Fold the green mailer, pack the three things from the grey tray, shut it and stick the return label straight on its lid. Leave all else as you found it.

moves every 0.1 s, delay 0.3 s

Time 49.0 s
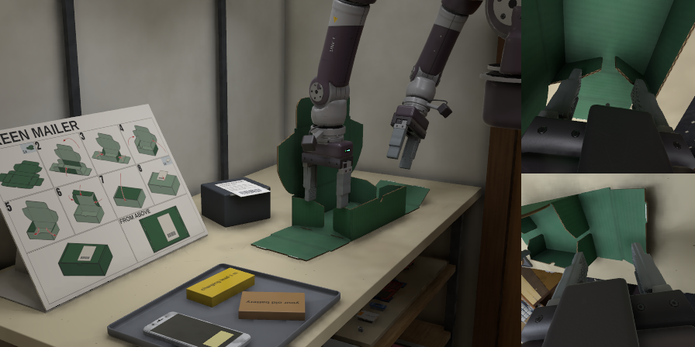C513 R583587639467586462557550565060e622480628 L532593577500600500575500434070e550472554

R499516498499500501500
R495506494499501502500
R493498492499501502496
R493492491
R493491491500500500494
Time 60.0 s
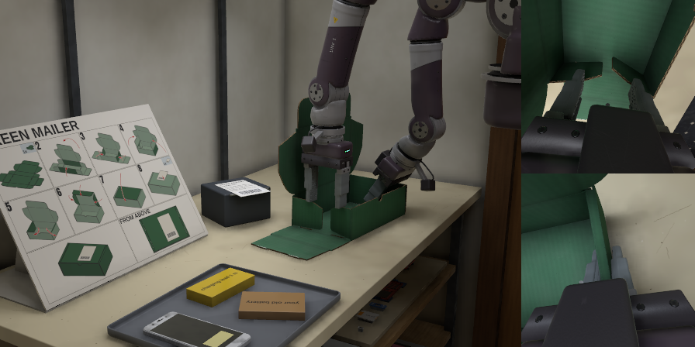C513 R563605621457582537565500576014e591489598 L532593576500600501576500435062e550473553

hold
R501514503502500502500 L499501502500500500500
hold
hold
L499501501
L500500502500500500500
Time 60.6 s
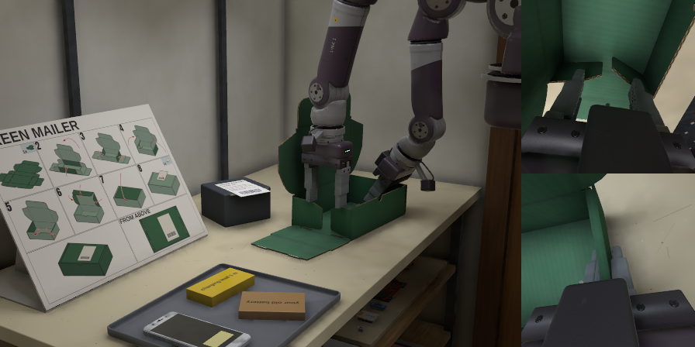C513 R563606620457582537565500576014e592489598 L532593576500600500576500435062e550473553

hold
hold
L499501501
R501512503502500502509 L499501501500500500503
R501505503
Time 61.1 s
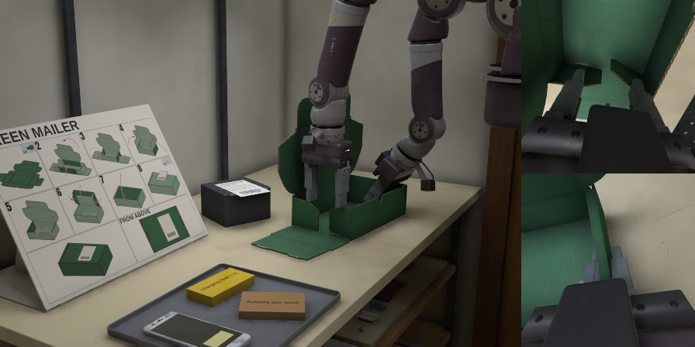C513 R563606620457582537565500576014e592489598 L532593576500600501576500435063e550473553

R500498502503501502510
R499493502503501502505
R499491501502500502484
R500493501
R501496501
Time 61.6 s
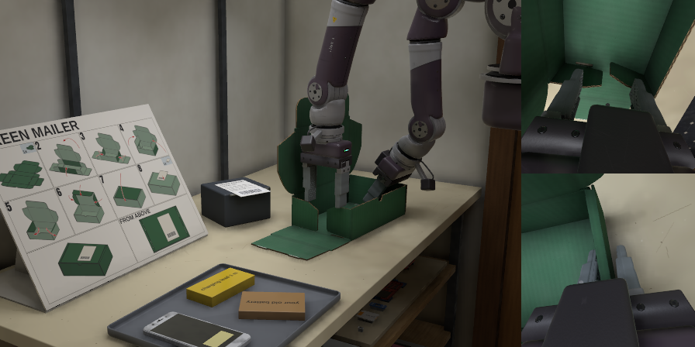C513 R563605621458583537566500575024e592488597 L532592577500600500576500435066e550472553

hold
R500499501500500502497
R500500502500500502496
R501501502500500502508
R501504502
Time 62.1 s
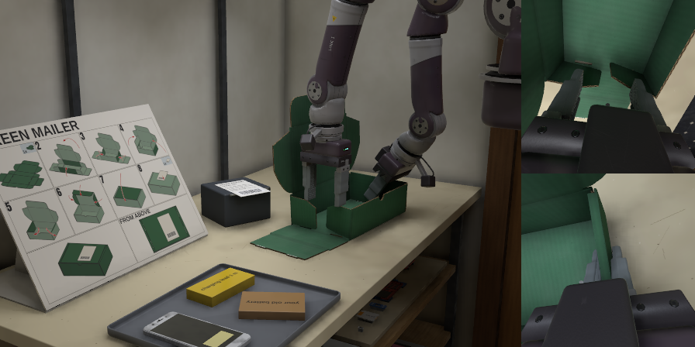C513 R563603621457582538566499575013e592487597 L532592577500600500576500435066e551472553

R501507501
R502509501
R502510500
R502512500
R503513500
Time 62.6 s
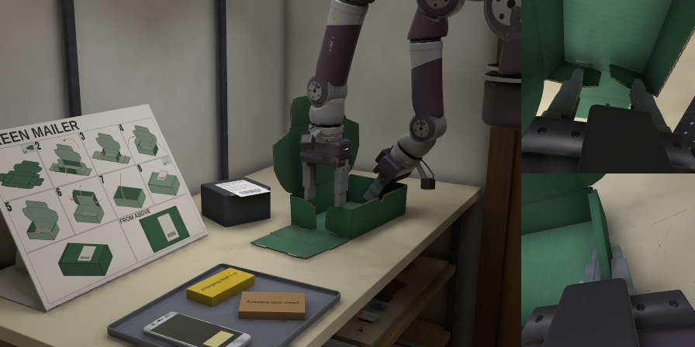C513 R563604621455581538565500576014e592489598 L532592577500600501576500435066e550472553

hold
R502512501
hold
R502511501
hold
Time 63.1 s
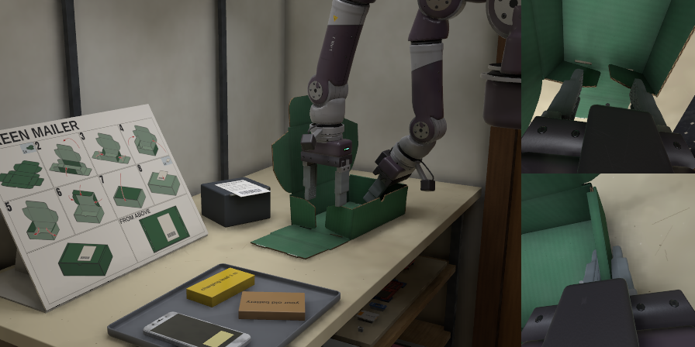C513 R563605621456582538565500576014e592489598 L532592577500600501576500435066e550472553

hold
L499500500499501500500
L496497500499502500505
L494496498
R502510501 L494497495500500500504
L496501496
L498505499
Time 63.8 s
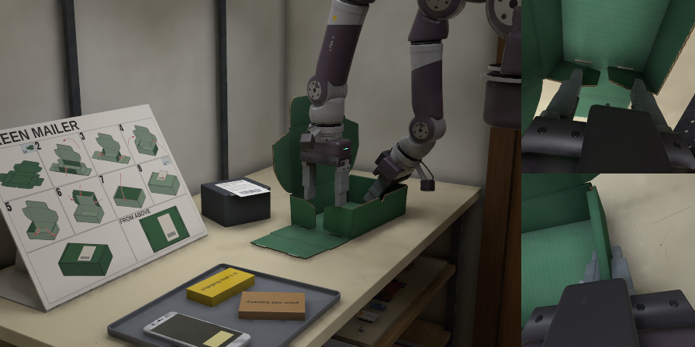C513 R563605621456582537565500576014e592489598 L531591577500600500575500434070e550472552

L501509499
L503509498
L503509498
L504509498500500500497
hold
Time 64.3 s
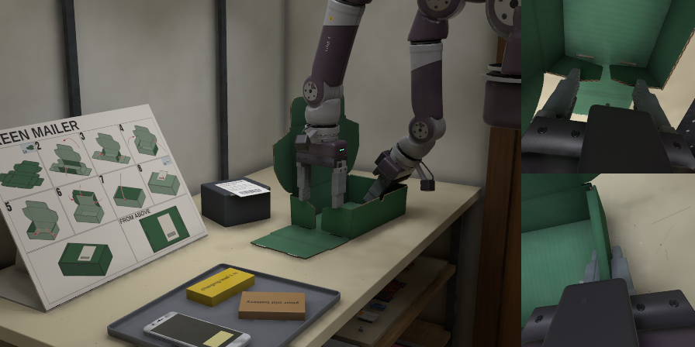C513 R563605621456582537565500576014e592489598 L529592575500600500575500434073e549473552

R502510501502501501490 L503508498500500500497
R502509501
R502508501
hold
hold
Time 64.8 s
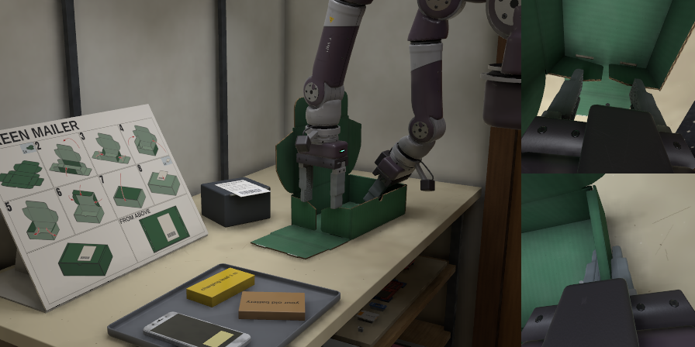C513 R563606621457582537565500576013e592489598 L530592575500600500575500434066e549473552

R502507501 L500494496
R502506501 L497483493499498500460
L489479489500489500460
L483485485500479500460
L480493482500473500474
L478498481500472501500
